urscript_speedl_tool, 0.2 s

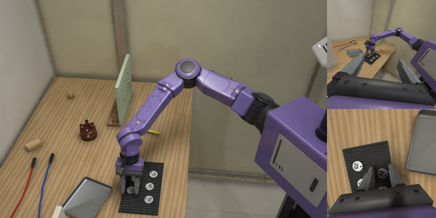R -124 1028 719, -3 95 -32, -100 0 9, 40. L 127 735 348, -34 15 93, 94 -6 35, 94. Base. Camera 1057, 0 66 75, 100 0 0

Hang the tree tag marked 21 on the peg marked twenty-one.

speedl(in_tool([-0.008, 0.001, 0.021, 0.00, 0.00, 0.00]), a=5) # right
rq_move(146) # right
speedl(in_tool([0.000, 0.000, 0.000, 0.00, 0.00, 0.00]), a=5) # left
rq_move(0) # left
set_base([0.000, 0.000, 0.00])
